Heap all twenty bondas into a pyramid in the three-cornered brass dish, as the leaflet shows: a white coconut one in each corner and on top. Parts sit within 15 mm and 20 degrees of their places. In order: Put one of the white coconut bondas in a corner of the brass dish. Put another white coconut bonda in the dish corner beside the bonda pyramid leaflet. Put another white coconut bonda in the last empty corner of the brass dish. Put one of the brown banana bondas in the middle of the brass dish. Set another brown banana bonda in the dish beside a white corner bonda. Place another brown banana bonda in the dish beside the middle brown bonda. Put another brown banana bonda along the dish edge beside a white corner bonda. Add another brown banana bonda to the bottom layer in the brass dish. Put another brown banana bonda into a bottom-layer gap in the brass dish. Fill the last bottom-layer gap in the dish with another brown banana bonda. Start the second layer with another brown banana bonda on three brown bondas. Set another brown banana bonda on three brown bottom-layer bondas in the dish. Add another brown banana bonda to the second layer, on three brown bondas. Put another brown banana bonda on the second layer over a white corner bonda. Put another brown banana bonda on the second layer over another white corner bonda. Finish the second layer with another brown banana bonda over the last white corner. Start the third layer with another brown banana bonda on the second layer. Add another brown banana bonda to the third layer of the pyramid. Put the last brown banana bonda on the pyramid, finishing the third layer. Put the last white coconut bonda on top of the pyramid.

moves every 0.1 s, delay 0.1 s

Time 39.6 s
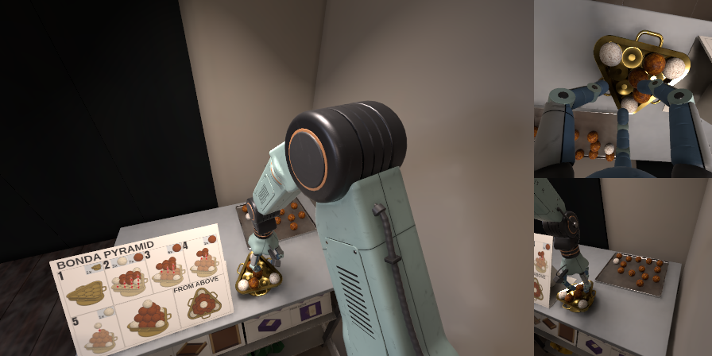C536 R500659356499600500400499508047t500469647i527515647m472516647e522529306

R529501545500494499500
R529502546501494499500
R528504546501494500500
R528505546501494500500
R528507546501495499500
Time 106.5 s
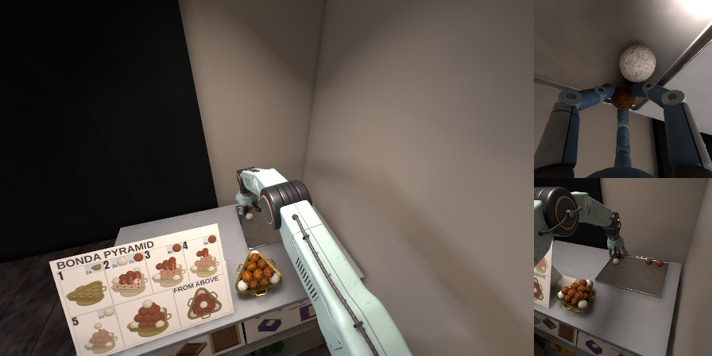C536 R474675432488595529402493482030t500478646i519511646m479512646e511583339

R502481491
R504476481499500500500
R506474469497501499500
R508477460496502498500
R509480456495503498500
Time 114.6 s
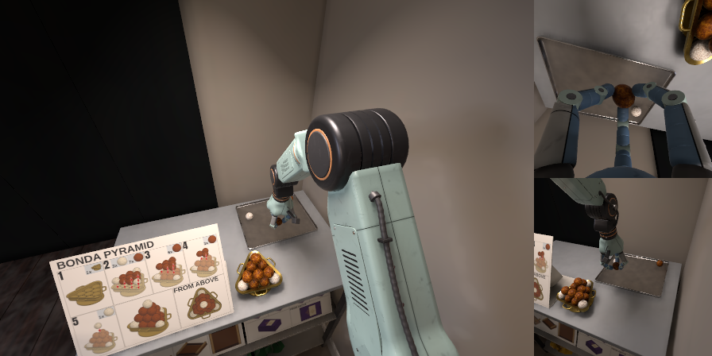C536 R510648382497599515400498495029t500478646i519512646m480511646e528529308

R483489450493497499500
R482491450493497499500
R479495453494497499500
R476499453495498499500
R475506459496498499500
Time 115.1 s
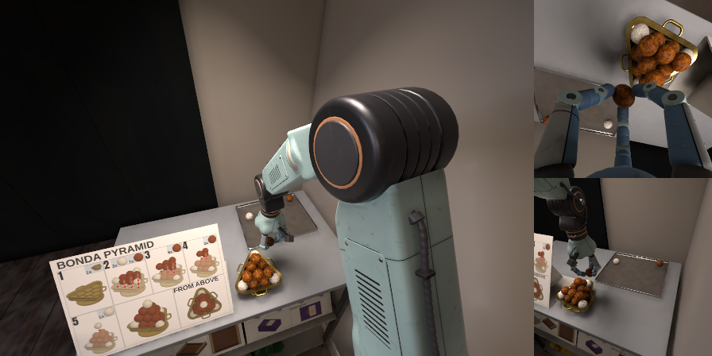C536 R499644355499600504401499490029t500478646i519512646m480511646e526521294

R475512468496498499500
R478517481
R483520492
R491518498t500503499i496497498m504498498
R497513500t500502499i497498499m503499499
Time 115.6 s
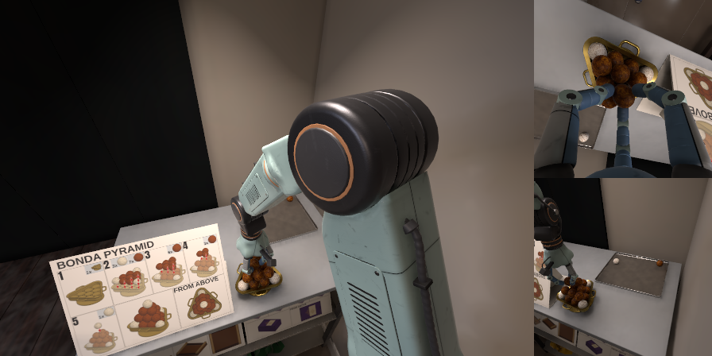C536 R488652343500600500401500488029t500478646i519512646m480511646e520524296

R500507500
hold
hold
hold
R500501500t500501499i498499499m502499499
Rt500501500i499500500m501500500
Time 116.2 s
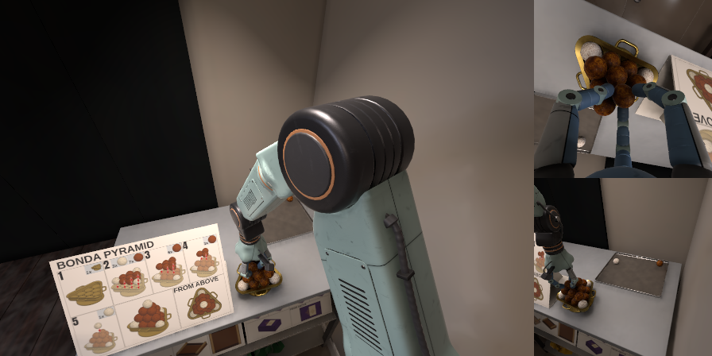C536 R488655343500600500401500488030t500478646i519512646m480512646e519525297

R500501500t500498500i502501500m498501500
R500499500t500496500i504502500m496502500
R500491500t500492500i507504500m493504500
R501483501i507503500m495503500
R505480510i505502500
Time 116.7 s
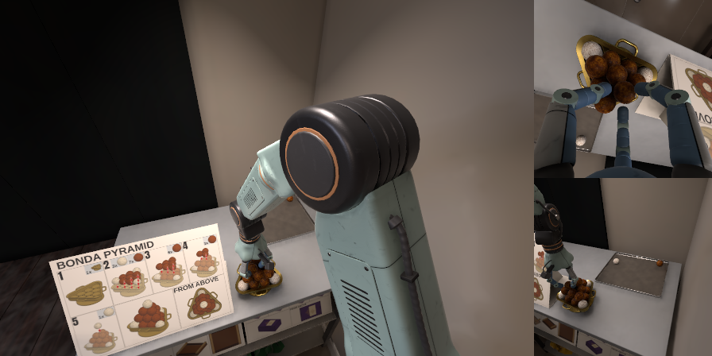C536 R488651343500600500401500488043t500471646i525515646m474515646e520523295

R509482521501501500500
R514489534503501501500
R518496545504501501500
R520501548505502500500
R521504549507502500500
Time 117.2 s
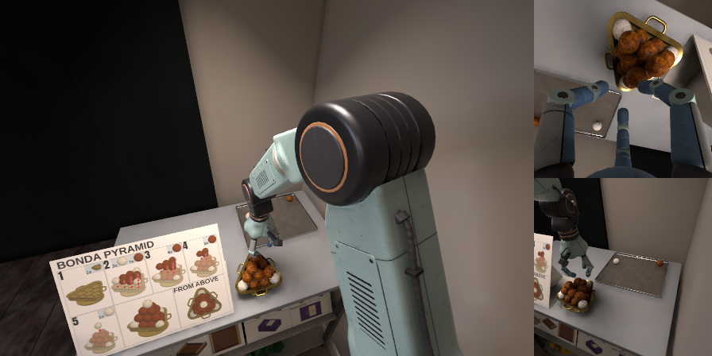C536 R496646362499600505400499490046t500469646i527516646m473515646e524525300

R521506549507502501500
R521507548507503501500
R520508548508503501500
R520509548509503501500
R520510549509503501500
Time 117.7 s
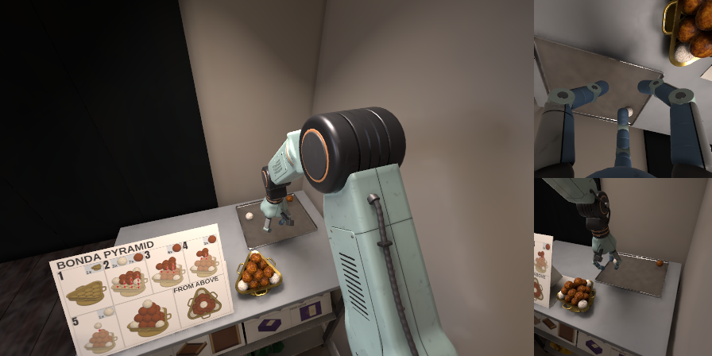C536 R507649387498599517400498494046t500469646i527516646m473515646e526531311

R521511549508503501500
R520511547508502501500
R520512548508503501500
R519512549508503501500
R519513549507502501500
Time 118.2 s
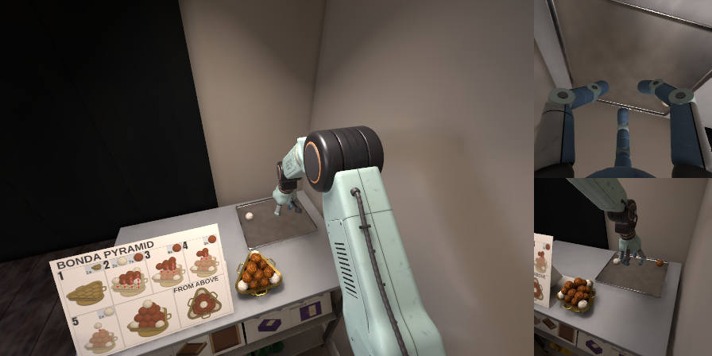C536 R519655414497595531400497499046t500469646i527516646m473515646e530543324

R519514548506502501500
R518515548506502501500
R517515544505502500500
R514516539504501500500
R510515529
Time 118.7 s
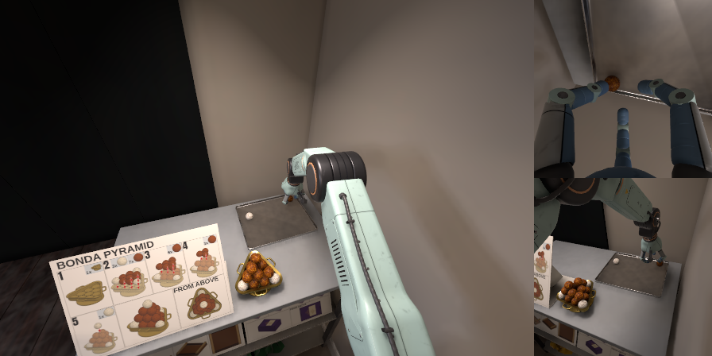C536 R529662439497592539400496502046t500469646i527516646m473515646e536562338

R505513519
R502507510
hold
hold
hold
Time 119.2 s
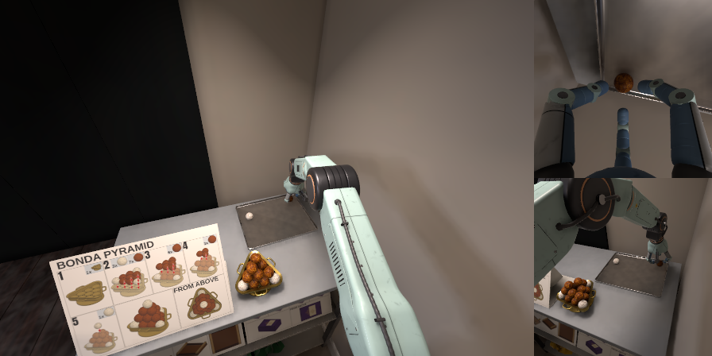C536 R531667447497591540400496502046t500469646i527516646m473515646e538573343

R499513505t500504500i496498500m503498500
R498524510
R499522510i496498500
R499514507t500504500i496498500m503498500
R500507502i496498500m503498500
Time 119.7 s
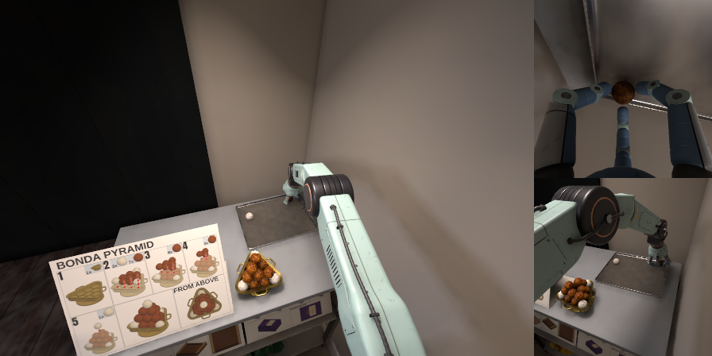C536 R531675450497591540400496502038t500473646i523514646m476513646e537583346

Rt500504500i496498500m503498500
R500500500t500504500i496497500m503498500
Ri499499500m503498500
Rt500501500i498498499m501500500
Rt500503498i494496497m505497498
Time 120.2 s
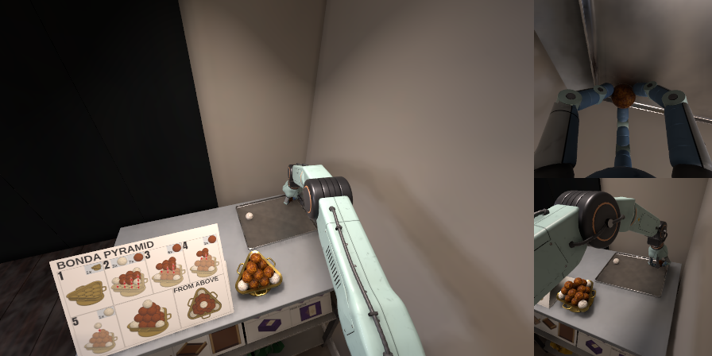C536 R531676451497591541400496502032t500477647i521512647m479512647e537584346

hold
R500499500t500503499i495497498m504498498
R500494500
R499488498
R496483488i496498499
